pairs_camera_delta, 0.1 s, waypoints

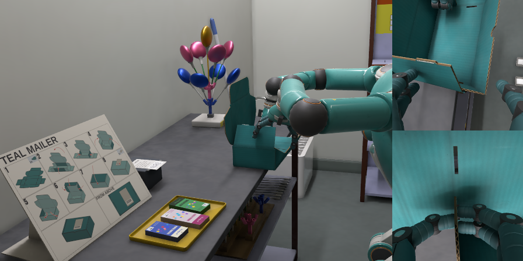R 275 49 1819, -13 94 31, -41 23 -88, 0, tips 0 -9 128, 12 5 131, -12 6 130. L 271 29 1560, -11 71 69, 93 32 -19, 116, tips 0 67 146, 12 -66 146, -12 -66 147. Base. Camera 593, -6 -96 -28

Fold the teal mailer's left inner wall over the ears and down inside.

R: position x=+0 y=+4 z=+1 rotation rx=-0.2 ry=+0.2 rz=-0.6 thumb thumb_x=+0 thumb_y=+17 thumb_z=-12 index index_x=+0 index_y=-17 index_z=-16 middle middle_x=+0 middle_y=-14 middle_z=-7 | L: position x=+2 y=+5 z=+9 rotation rx=-3.5 ry=-0.6 rz=+2.2 grip=+1 thumb thumb_x=+0 thumb_y=+2 thumb_z=+0 index index_x=+0 index_y=-2 index_z=+1 middle middle_x=+0 middle_y=-2 middle_z=+0 | base forward=+0 left=+0 turn_left=+0.0
